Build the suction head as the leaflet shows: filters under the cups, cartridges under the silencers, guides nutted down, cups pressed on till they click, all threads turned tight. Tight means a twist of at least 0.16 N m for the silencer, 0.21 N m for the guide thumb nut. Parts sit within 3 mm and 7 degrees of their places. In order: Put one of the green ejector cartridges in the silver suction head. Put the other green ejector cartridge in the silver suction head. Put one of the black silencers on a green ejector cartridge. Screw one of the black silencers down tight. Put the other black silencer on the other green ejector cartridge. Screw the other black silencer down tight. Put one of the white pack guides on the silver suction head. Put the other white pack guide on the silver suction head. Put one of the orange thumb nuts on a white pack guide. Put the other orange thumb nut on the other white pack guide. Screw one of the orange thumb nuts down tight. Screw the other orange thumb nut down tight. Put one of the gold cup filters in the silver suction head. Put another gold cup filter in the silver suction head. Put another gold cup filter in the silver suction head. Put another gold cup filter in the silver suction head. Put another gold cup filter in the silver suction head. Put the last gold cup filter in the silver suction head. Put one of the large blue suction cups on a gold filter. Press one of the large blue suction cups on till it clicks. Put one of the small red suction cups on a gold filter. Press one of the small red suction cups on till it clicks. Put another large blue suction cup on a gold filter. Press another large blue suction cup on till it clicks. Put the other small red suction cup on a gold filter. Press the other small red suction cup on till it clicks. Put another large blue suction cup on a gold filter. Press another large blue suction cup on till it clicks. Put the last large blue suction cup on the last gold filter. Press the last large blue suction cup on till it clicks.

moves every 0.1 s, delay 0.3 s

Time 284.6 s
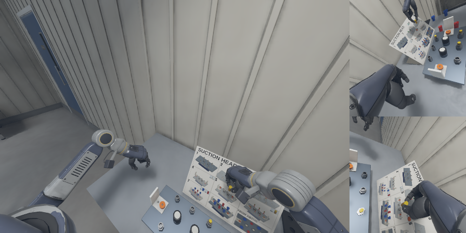C532 R553627314500600500472500596000t515538624i516559625m507546563r490543556l478542551e609615242 L458630339500600500404500473022t515479624i515427625m506457574r490460566l479461560e396608275

R448512505e475503536
R448512505500498501500e473502535
R449514506500498501500e471501533
R451517506501498500500e470502528
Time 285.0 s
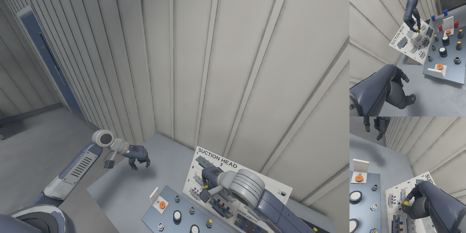C532 R530633317500600500470500595000t515538624i516559625m507546563r490543556l478542551e600616258 L459630339500600500404500473022t515479624i515427625m506457574r490460566l479461560e396608275

R459526505501498500500e474505515
R469535503e481509502
R483536500501499501500e490511493
R495529499501499501500
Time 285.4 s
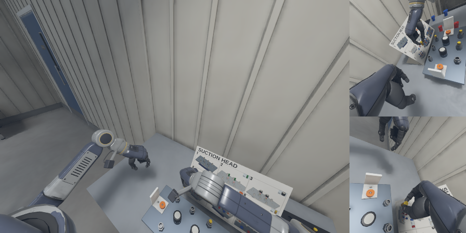C532 R508641320501600500467500594000t515538624i516559625m507546563r490543556l478542551e587617270 L459630339500600500404500473022t515479624i515427625m506457574r490460566l479461560e396608274

R502516499
R502505499
R501500499
hold
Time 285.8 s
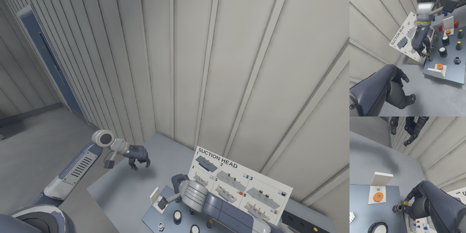C532 R504654320500600500466500594000t515538624i516559625m507546563r490543556l478542551e584621267 L459630339500600500404500473022t515479624i515427625m506457574r490460566l479461560e396608275

hold
hold
R502499498
R502500498
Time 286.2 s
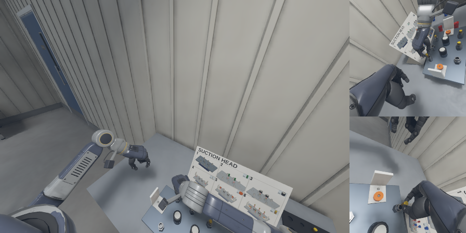C532 R504654320500600500466500594000t515538624i516559625m507546563r490543556l478542551e585621267 L459630339500600500404500473022t515479624i515427625m506457574r490460566l479461560e396608274

R502500498
Rt502512496i501487496
hold
hold
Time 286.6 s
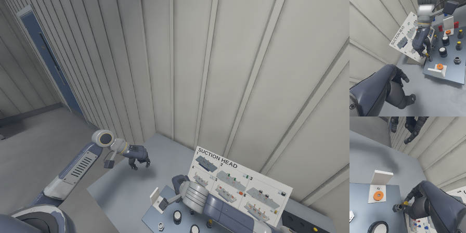C532 R504654320500600500466500594000t515538624i516559625m507546563r490543556l478542551e585621266 L459630339500600500404500473022t515479624i515427625m506457574r490460566l479461560e396608275

R501500499501500500500
R502501498503500502500
R502502497504500503500
R502502497505500503500
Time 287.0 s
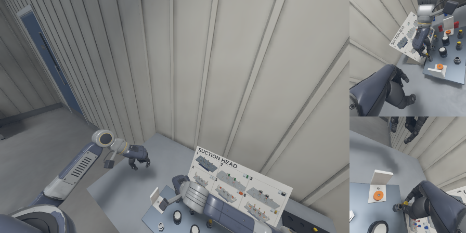C532 R504654320500600501466499594000t516538624i516559625m507545563r490543556l478542551e585621266 L459630339500600500404500473022t515479624i515427625m506457574r490460566l479461560e396608275

R502503497504500502500
R501503498
R500504499
R501505499
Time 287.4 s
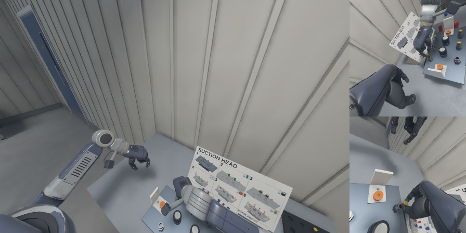C532 R505655320496600506466493594000t516538624i516559625m507545563r490543556l478542551e586624262 L459630339500600500404500473022t515479624i515427625m506457574r490460566l479461560e396608275

R501504499
R501504498
R501505498
R501504499
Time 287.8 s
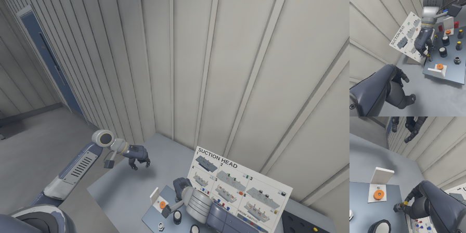C532 R505657320496600507466492594000t516538624i516559625m507545563r490543556l478542551e587625259 L459630339500600500404500473022t515479624i515427625m506457574r490460566l479461560e396608275

R501504499
R501504499
R500503499
hold
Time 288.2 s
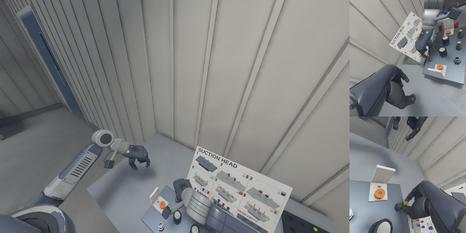C532 R505660319496600507466492594000t516538624i516559625m507545563r490543556l478542551e587625258 L459630339500600500404500473022t515479624i515427625m506457574r490460566l479461560e396608275

Rt500512496i502487495
hold
R501501499
Rt500506498i501493498
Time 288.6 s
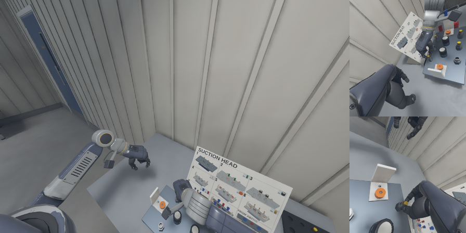C532 R504660320496600507466492594000t516538624i516559625m507545563r490543556l478542551e586626258 L459630339500600500404500473022t515479624i515427625m506457574r490460566l479461560e396608275

Rt501500500i500500501
Rt500499500i500502500
Rt500497500i500502500
R501494499500501501500t500496500i500503499
